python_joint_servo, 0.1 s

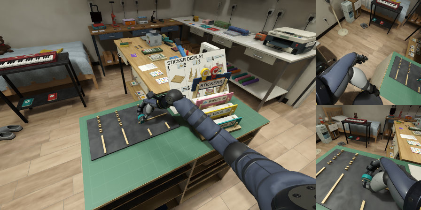R joints 37 28 -30 89 53 -62 31, 628 -120 57, -5 54 -84, 100 10 0, 24, tips 15 27 125, 24 66 125, 7 66 125, -10 41 66, -21 40 59. L joints 72 93 -28 130 100 -95 108, 376 333 361, 24 -58 -78, -59 -72 36, 96, tips 15 12 123, 21 -106 124, 4 -106 125, -13 -107 122, -28 -104 102. Torso joints 703. Base. Head -20 41. Camera 129 -28 572, 71 -25 -66, -34 -94 0
right.servo_j([0.648, 0.485, -0.519, 1.547, 0.922, -1.088, 0.549])
right.gripper.move(0.024)
right.move_thumb(0.015, 0.027, 0.125)
right.move_index(0.024, 0.066, 0.125)
right.move_middle(0.007, 0.066, 0.125)
right.move_ring(-0.010, 0.041, 0.066)
right.move_little(-0.021, 0.040, 0.059)
left.servo_j([1.258, 1.631, -0.491, 2.277, 1.753, -1.664, 1.878])
left.gripper.move(0.096)
left.move_thumb(0.015, 0.012, 0.123)
left.move_index(0.021, -0.106, 0.124)
left.move_middle(0.004, -0.106, 0.125)
left.move_ring(-0.013, -0.107, 0.122)
left.move_little(-0.028, -0.104, 0.102)
torso.move(0.703)
base.move(0.000, 0.000, 0.000)
head.move(-0.345, 0.720)

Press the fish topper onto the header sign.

right.servo_j([0.649, 0.485, -0.519, 1.548, 0.921, -1.089, 0.550])
right.gripper.move(0.019)
right.move_thumb(0.015, 0.032, 0.124)
right.move_index(0.024, 0.063, 0.125)
right.move_middle(0.007, 0.062, 0.125)
right.move_ring(-0.010, 0.041, 0.065)
right.move_little(-0.021, 0.040, 0.060)
